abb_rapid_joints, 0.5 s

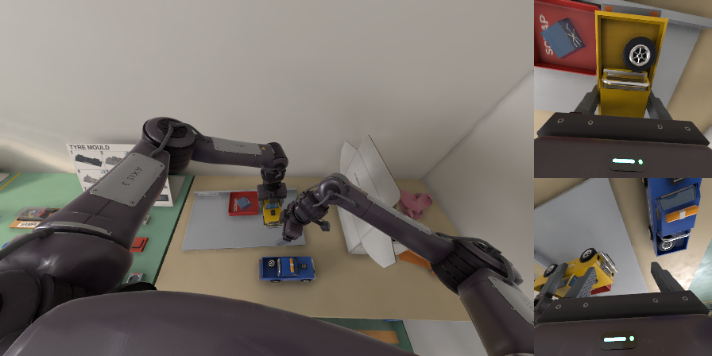R joints 53 27 -72 98 -72 -23 57, 412 26 144, 0 37 -93, -100 0 0, 93. L joints 86 14 -119 71 -61 5 -11, 531 88 100, 0 1 -100, 33 -94 -1, 71. Torso joints 855. Base. Camera 133 16 761, 63 14 -77, 22 -98 0
T_ROB_R: MoveAbsJ [52.6,26.5,-72.0,97.7,-72.4,-22.5,57.0], vmax, fine, tool0;
T_ROB_R: g_MoveTo 93.3;
T_ROB_L: MoveAbsJ [85.7,13.7,-118.6,70.5,-60.9,4.8,-11.3], vmax, fine, tool0;
T_ROB_L: g_MoveTo 71.3;
Set_torso [854.7];
Set_base [0.0,0.0,0.0];

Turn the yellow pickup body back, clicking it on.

T_ROB_R: MoveAbsJ [52.5,26.6,-72.0,97.8,-72.4,-22.6,56.9], vmax, fine, tool0;
T_ROB_L: MoveAbsJ [80.1,9.9,-121.3,61.9,-56.0,5.5,-18.0], vmax, fine, tool0;
T_ROB_L: g_MoveTo 61.5;
